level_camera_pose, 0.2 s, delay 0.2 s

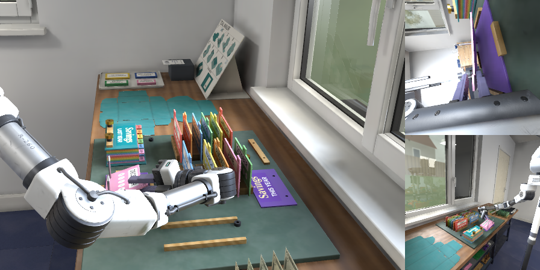R -153 557 960, -91 23 34, 26 96 5, 19. Base. Camera 627, 1 40 92, 100 -2 0
R462639490409523534526596505019 B500500500

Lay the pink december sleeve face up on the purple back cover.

R462639490409522534526596506068
